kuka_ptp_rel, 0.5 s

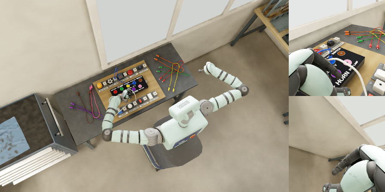R joints 117 121 -108 130 -149 103 -145, 360 -500 1061, -17 -19 -97, 77 -64 -1, 11, tips 13 23 104, 13 56 105, 5 37 63. L joints 63 79 -67 106 140 -41 9, 470 184 962, -33 -57 -75, -87 49 1, 10, tips 13 -23 104, 13 -56 105, 6 -37 62. Torso joints 245. Base. Camera -64 488 2694, 26 -22 -94, -47 -88 7

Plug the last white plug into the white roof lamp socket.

R: PTP_REL {A1 -0.01, A2 -0.16, A3 -0.04, A4 -0.07, A5 0.01, A6 0.00, A7 0.07}
R: GRIP(10.5)
L: PTP_REL {A1 3.96, A2 13.89, A3 -4.13, A4 10.19, A5 -18.79, A6 3.24, A7 10.87}
L: GRIP(10.5)
